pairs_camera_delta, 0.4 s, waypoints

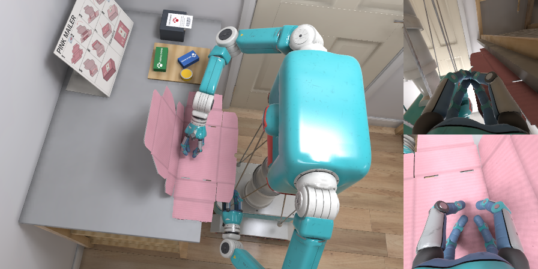R -42 70 1336, -23 89 40, -56 -45 69, 26, tips 0 -22 123, 22 0 123, 0 17 121, -17 0 121. L 123 234 1342, 5 -90 43, -85 18 49, 4, tips 0 8 123, 9 0 124, 0 -9 124, -9 0 124. Base. Camera 2115, 5 -41 -91

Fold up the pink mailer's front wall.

R: position x=+0 y=+5 z=+7 rotation rx=-0.1 ry=+0.4 rz=-0.1 grip=+15 thumb thumb_x=+0 thumb_y=+0 thumb_z=+0 index index_x=+1 index_y=+0 index_z=+0 middle middle_x=+0 middle_y=+15 middle_z=+5 ring ring_x=-16 ring_y=+0 ring_z=+5 | L: position x=+7 y=-98 z=+37 rotation rx=+2.9 ry=-3.7 rz=-0.3 grip=-1 thumb thumb_x=+0 thumb_y=+0 thumb_z=+0 index index_x=-1 index_y=+0 index_z=-1 middle middle_x=+0 middle_y=+1 middle_z=+0 ring ring_x=+1 ring_y=+0 ring_z=+0 | base forward=+0 left=+0 turn_left=+0.0
